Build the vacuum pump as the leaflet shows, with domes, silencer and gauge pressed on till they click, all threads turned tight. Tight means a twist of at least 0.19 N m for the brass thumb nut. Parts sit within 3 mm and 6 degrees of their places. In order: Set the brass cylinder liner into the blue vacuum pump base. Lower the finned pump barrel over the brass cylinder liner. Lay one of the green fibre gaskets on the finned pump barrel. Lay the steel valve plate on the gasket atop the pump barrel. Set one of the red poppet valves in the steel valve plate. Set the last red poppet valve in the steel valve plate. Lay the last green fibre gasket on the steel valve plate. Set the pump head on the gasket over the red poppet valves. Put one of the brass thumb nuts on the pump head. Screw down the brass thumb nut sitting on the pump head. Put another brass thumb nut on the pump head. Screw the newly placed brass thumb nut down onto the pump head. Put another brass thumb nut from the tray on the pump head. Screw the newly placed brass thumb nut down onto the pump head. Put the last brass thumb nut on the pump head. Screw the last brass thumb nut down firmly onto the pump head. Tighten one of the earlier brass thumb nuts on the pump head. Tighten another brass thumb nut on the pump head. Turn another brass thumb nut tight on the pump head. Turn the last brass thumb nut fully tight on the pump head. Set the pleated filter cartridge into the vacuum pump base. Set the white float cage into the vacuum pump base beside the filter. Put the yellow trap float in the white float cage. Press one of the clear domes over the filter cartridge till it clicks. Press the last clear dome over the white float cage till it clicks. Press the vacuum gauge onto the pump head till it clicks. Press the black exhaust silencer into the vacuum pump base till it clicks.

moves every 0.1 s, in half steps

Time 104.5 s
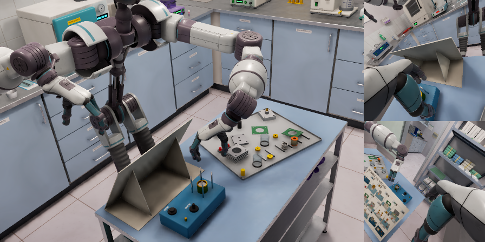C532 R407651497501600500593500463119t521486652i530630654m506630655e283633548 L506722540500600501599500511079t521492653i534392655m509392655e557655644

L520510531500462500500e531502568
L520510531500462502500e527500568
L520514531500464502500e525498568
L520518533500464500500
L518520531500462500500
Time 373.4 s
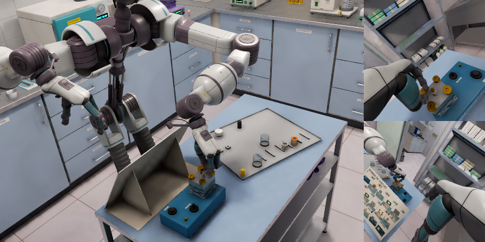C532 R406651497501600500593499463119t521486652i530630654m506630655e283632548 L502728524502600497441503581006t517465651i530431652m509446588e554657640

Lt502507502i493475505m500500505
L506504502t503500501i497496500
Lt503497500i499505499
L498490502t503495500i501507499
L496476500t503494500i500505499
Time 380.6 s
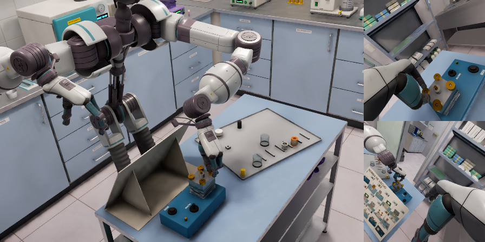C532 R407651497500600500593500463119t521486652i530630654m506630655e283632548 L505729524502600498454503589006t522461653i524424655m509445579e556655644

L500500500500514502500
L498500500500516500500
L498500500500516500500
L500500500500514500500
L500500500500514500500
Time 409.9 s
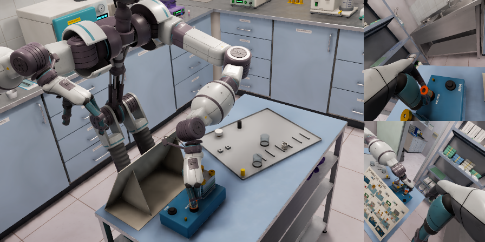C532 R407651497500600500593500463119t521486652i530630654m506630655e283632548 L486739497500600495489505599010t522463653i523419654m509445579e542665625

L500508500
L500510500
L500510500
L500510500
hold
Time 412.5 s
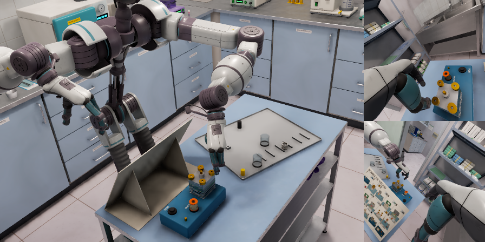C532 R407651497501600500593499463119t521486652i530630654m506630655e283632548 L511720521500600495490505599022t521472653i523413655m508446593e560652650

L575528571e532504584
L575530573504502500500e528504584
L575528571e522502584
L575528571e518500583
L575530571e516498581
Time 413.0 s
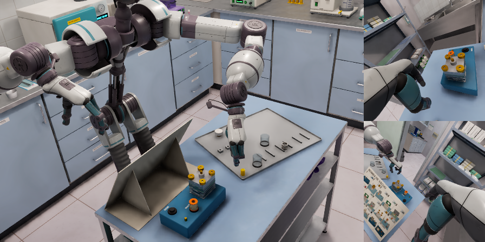C532 R407651497501600500593500463119t521486652i530630654m506630655e283632548 L529727538500600496491504600022t521472653i523413655m508446593e567653673

L575530571502502500500
L575528571
L575528571
L573530571502500500500e503494568
L575528571e501488566
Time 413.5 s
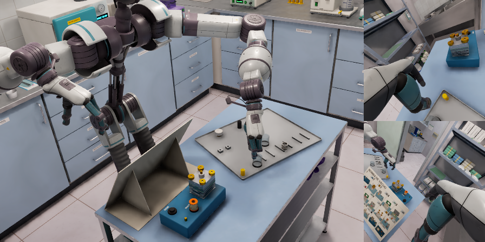C532 R407651497501600500593500463119t521486652i530630654m506630655e283632548 L551736560500600497492503600022t521472653i523413655m508446593e569653695

L575526569502502500500
L575532571
L575530571502502500500
L575528571e496494556
L575528571502500500500e494492552
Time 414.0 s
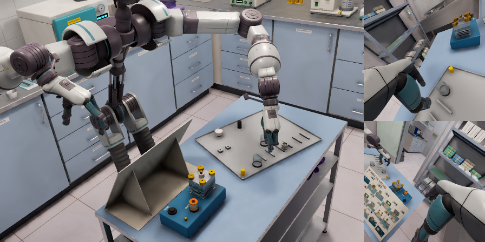C532 R407651497501600500593500463119t521486652i530630654m506630655e283632548 L572744579500600498494502600022t521472653i523413655m508446593e568652713

L573528571502500500500e493500550
L575528571502502498500e491504547
L571530569e491506541
L566524563
L549522547502500500500
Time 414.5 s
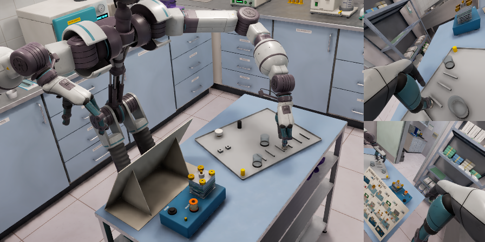C532 R407651497501600500593500463119t521486652i530630654m506630655e283632548 L589750596500600499495501600022t521472653i523413655m508446593e566653725

L534518532
L517508513
hold
hold
hold
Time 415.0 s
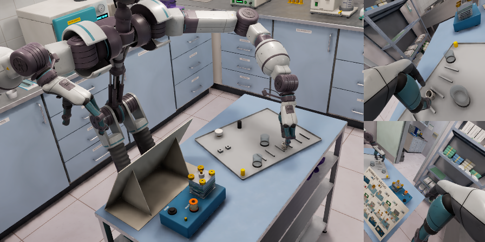C532 R407651497501600500593500463119t521486652i530630654m506630655e283632548 L594753600500600500495500600022t521472653i523413655m508446593e565654727

L498512500t501499500i500501500
L498524500t501497500i500503500m500499500
L498528500t501489498i501511498m500500497
L498522500t500499500i500501500m500499500
L498520500t499503501i499497501m500500501
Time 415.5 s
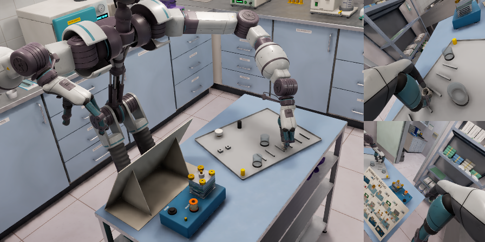C532 R407651497500600500593500463119t521486652i530630654m506630655e283632548 L593758600500600500495500600014t522466652i523418654m508446592e565656726

L500516502i499494501
L502510502t500503501
L500504500e502494494
hold
hold
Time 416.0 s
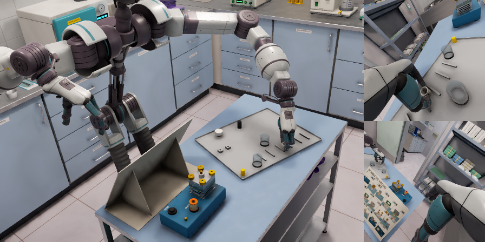C532 R407651497500600500593500463119t521486652i530630654m506630655e283632548 L593760600500600500495500600021t521471653i522413655m508446593e566656725

Lt500497500i500501500
Lt500493500i500505500
hold
Lt500495500i501505500
Lt500495500i501505500
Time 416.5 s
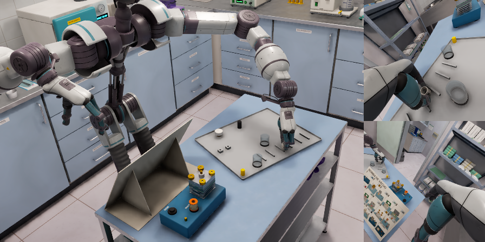C532 R407651497500600500593500463119t521486652i530630654m506630655e283632548 L593760600500600500495500600012t521464653i523418655m508446593e566656725

Li501505500
Lt500498499i500502499
Lt500495498i500505498m500500497
Lt501493498i501506498m500501496
hold
L500496500i501506499m500500496
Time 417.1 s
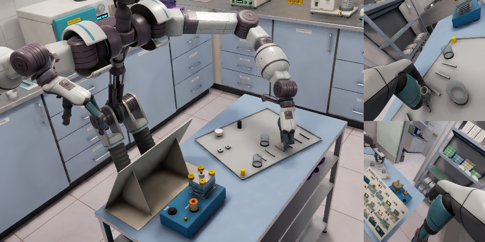C532 R407651497500600500593500463119t521486652i530630654m506630655e283632548 L593760600500600500495500600009t521463653i524420654m508446590e566656725

L498476498m500500496
L492454493502502500500m500500496
L470444476502508500500m500500496
L445446454500512500500
L430456439500516502500m500500496e510484467
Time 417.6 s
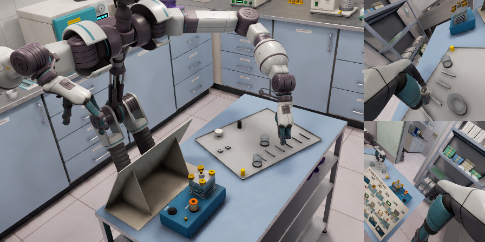C532 R407651497500600500593500463119t521486652i530630654m506630655e283632548 L587749595501600500500500600009t522463653i524420655m508446584e566653724

L422466435500516502500e511486455
L420470434500518500500m500499497e509492451
L420468434500518500500e510494447
L418470434500518502500e510494443
L420470434500518500500m500499498e508494438
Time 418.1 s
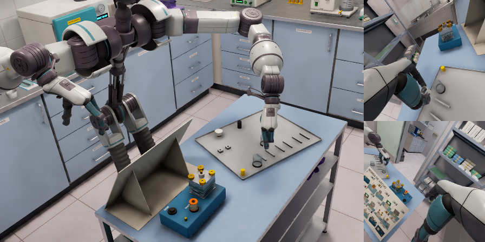C532 R407651497500600500593500463119t521486652i530630654m506630655e283632547 L565740578500600500516500599010t522463653i523420655m508445580e569650711

L420466432500518500500e504492436
L420470434500518500500e503494432
L420472434500518502500e501494430
L420472434500518502500e501494428
L420466432500516500500e497492426
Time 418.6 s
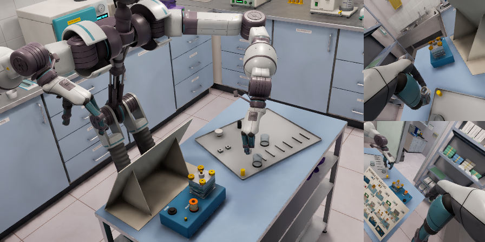C532 R407651497500600500593500463119t521486652i530630654m506630655e283632548 L544732559500600500533500594010t522463653i523420655m508444578e570648692

L420470434500516500500e493494423
L420468434498518500500e491492423
L418472436500518502500e488494419
L420470434500518500500e484494417
L422464433498518500500e480490416
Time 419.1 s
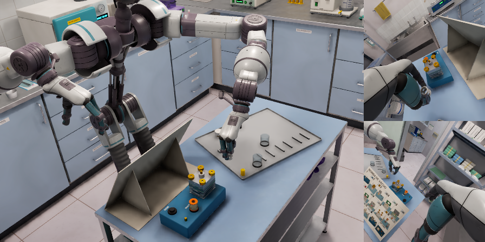C532 R407651497500600500593500463119t521486652i530630654m506630655e283632548 L522723541500600500548500588010t522463653i523420655m508444578e567646670

L420472434500518500500e478494416
L418474434500516500500e474496414
L418476434498518500500e468498414
L418478432498518500500e462500413
L418490432500518500500e456508411
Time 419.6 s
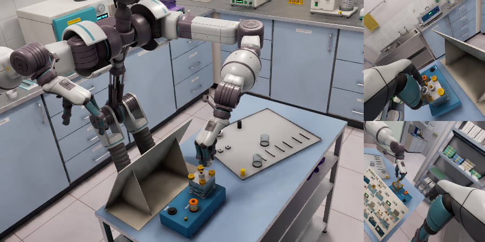C532 R407651497500600500593500463119t521486652i530630654m506630655e283632548 L500716523501600500562500579010t522463653i523420655m508444578e559645646

L416506432500518500500e452518411
L418518432498518500500e448522414
L422528435498516500500e443528418
L428544441498516500500e439538426
L433562447500514500500e438548434
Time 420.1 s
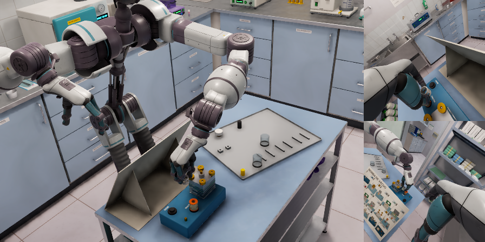C532 R407651497500600500593500463119t521486652i530630654m506630655e283632547 L478722506500600500574499567010t522463653i523420655m508444578e544652623

L441570452500512500500e440550442
L449572460500510500500e445550452
L464556469498508500500e456538467
L477540480498506500500
L491524491
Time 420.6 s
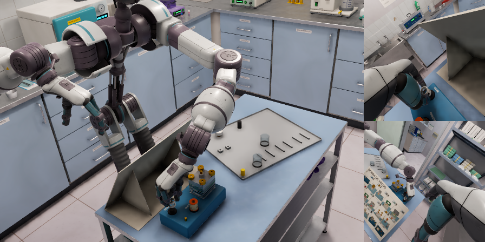C532 R407651497500600500593500463119t521486652i530630654m506630655e283632548 L466738496500600501580499560010t522463653i523420655m508444578e530663611

L496512500
L502504502
hold
L502502500
hold
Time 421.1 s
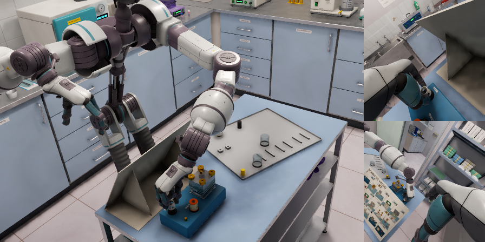C532 R407651497500600500593500463119t521486652i530630654m506630655e283632548 L466740496500600500580500560010t522463653i523420655m508444578e530664611

hold
L500500500
hold
L500504500498500500500
L502506498496500502500
L502508498
L502508500
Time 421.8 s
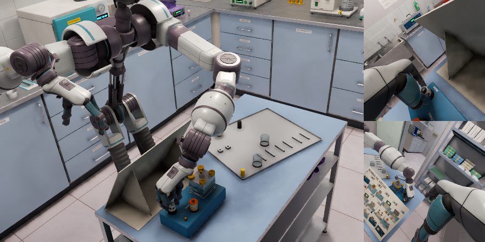C532 R407651497500600500593500463119t521486652i530630654m506630655e283632548 L466741495499600498580501560010t522463653i523420655m508444578e530666612

L500510500
L500510500
L500508500
L500508500
hold
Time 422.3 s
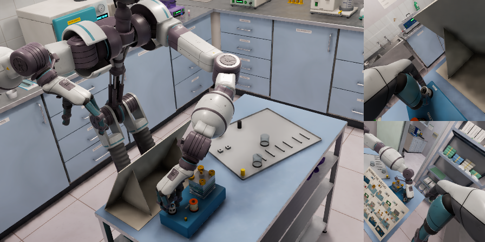C532 R407651497500600500593500463119t521486652i530630654m506630655e283632548 L466744495499600498580501560010t522463653i523420655m508444578e530667612

hold
L500502500
hold
Lt501496499i500504499
Lt500499500i500501500
Lt500501500i500499500
hold
Lt500501500i500499500
Lt500501500i500499500
Lt500503500i500497500
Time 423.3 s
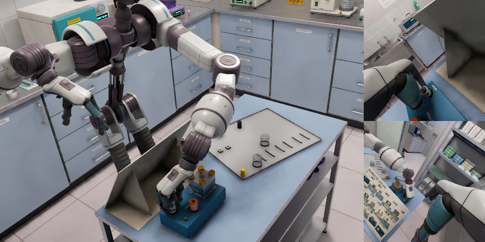C532 R407651497500600500593500463119t521486652i530630654m506630655e283632548 L466744495499600498580501560013t521465653i523418655m508444578e529668612

Lt500504500i499496500
L500496500t500504500i499498500m500501504
L500478500m500501507
L502454502i500499500m500499508e512468501
L513430511500502500500t500501500m500499506e525454510
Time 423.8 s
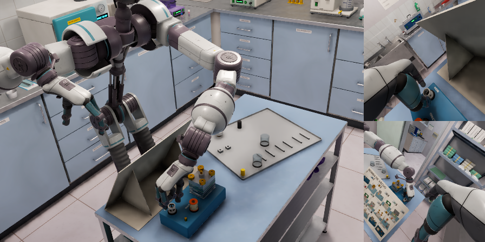C532 R407651497501600500593500463119t521486652i530630654m506630655e283632548 L467737496500600498580501560019t521469653i522414655m508445585e531665612

L526418524m500499505e539450523
L545426541m500500503e549458539
L563436552502502500500m500500503e556466554
L572450559e558476564
L576466565502502500500m500500502e555484568
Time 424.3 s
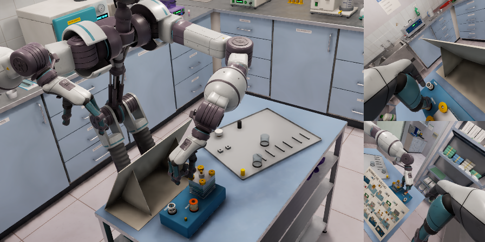C532 R407651497501600500593500463119t521486652i530630654m506630655e283632548 L481720509500600498581501559020t521469653i523414655m509445590e544654624

L578476565m500500502e553488572
L580490568502502500500e549496574
L581500570502504500500m500501502e545504575
L581504570e541504577
L581510570e535506575
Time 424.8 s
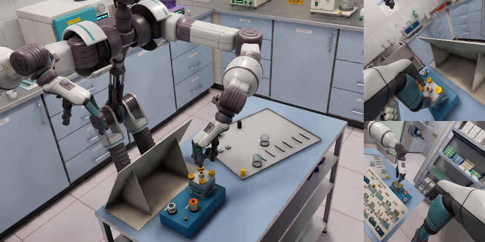C532 R407651497501600500593500463119t521486652i530630654m506630655e283632548 L503718527500600498582501557019t521469653i523414655m509446593e557653645

L580518566502502500500e529510572
L574534561e524518566
L568552559502502500500e518526559
L564564555502502500500e512532555
L563566550502502500500e509532549
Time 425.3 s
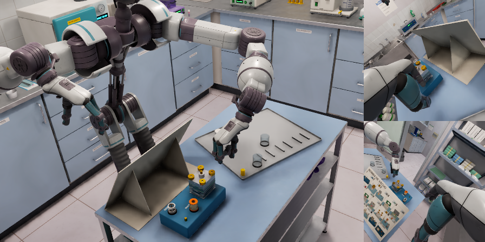C532 R407651497501600500593499463119t521486652i530630654m506630655e283632548 L522730543500600499583501556019t521469653i523414655m509446593e564658663

L559572550e505534546
L559574550e505532544
L555568546500502498500
L549566543
L538550531
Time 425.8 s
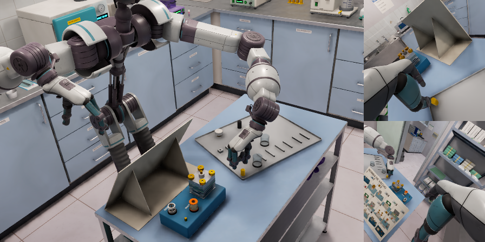C532 R407651497501600500593500463119t521486652i530630654m506630655e283632548 L537749556500600499584500555019t521469653i523414655m509446593e564667675

L527536520
L511518509
hold
hold
hold
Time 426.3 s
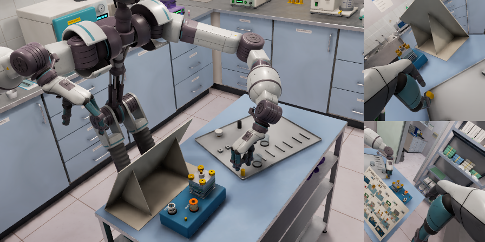C532 R407651497501600500593500463119t521486652i530630654m506630655e283632548 L539752558501600499584500555019t521469653i523414655m509446593e564670677

L500512500502502502500t500498500i500502500
L500524502t500496499i500504499e497508492
L500530502t501484496i502516496m500500497
L500522498t500499500i500502500m499500500
L500514500t501491498i501509498m500500499
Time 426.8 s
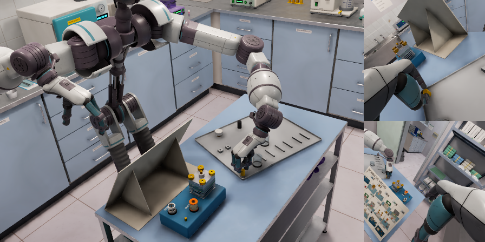C532 R407651497500600500593500463119t521486652i530630654m506630655e283632548 L539758558499600500584500554007t521461652i524422653m508446592e563672676

Lt500508502i499493502m500500502
Lt500505501
Lt500507502i499493502m500500501
Lt500500501i500499501
Lt500495500i500505500
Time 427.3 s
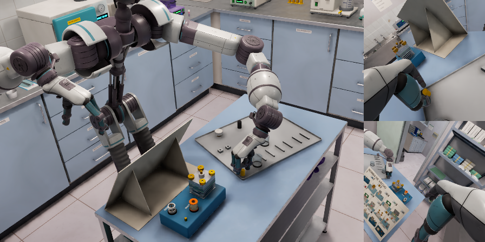C532 R407651497500600500593500463119t521486652i530630654m506630655e283632548 L539758558500600500584500554014t521466653i523417655m508446593e563672676

Lt500493500i501506500
L500500500500498500500t500494500i501506500
Lt500496500i501506500
Lt500496500i501506500
Lt500498499i500503499
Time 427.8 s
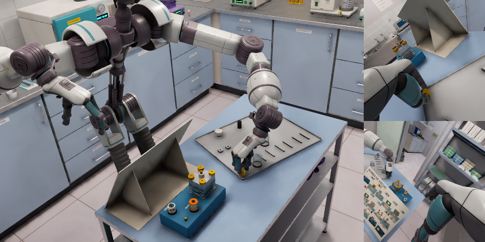C532 R407651497500600500593500463119t521486652i530630654m506630655e283632548 L539758558500600500584500555005t521460654i524425656m508446593e563672676

Lt500494498i500505498m500500497
Lm500501496
Lt501493498i501507498
Lm500500496
L498496500m500500496
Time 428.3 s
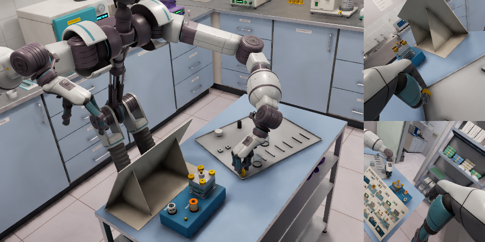C532 R407651497500600500593500463119t521486652i530630654m506630655e283632548 L539758558500600500584500555003t521459653i524425655m509446588e563672676

L498478498m500500496
L494456494m500500496
L481436483e507466490
L464426469m500500497e505460478
L451426457m500499497e502464464
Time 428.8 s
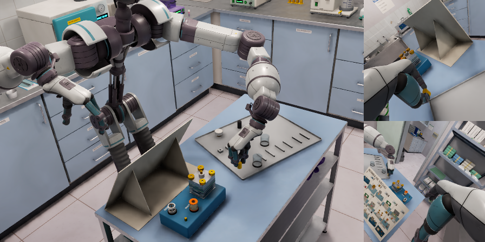C532 R407651497500600500593500463119t521486652i530630654m506630655e283632548 L534743553500600500584500555003t521459653i524425655m509446583e565666674

L441434452e497470456
L439436448500498500500e495470452
L438434446e491468449
L437438448500498502500e490472447
L437434448e488470447
